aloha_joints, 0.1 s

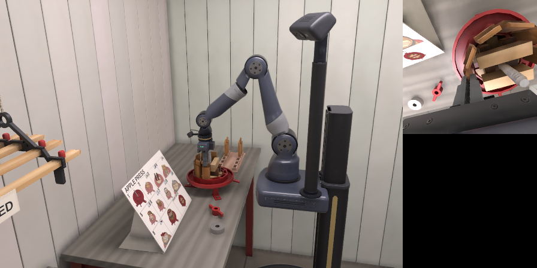R joints -4 26 105 0 49 5, 427 23 170, 0 0 -100, -1 -100 0, 5. Torso joints 577. Base. Camera 20 1513 817, 26 -92 -31, -96 -26 -3
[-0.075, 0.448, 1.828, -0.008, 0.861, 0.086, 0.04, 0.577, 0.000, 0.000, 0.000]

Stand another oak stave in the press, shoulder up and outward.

[-0.074, 0.447, 1.829, -0.006, 0.862, 0.083, 0.18, 0.577, 0.000, 0.000, 0.000]
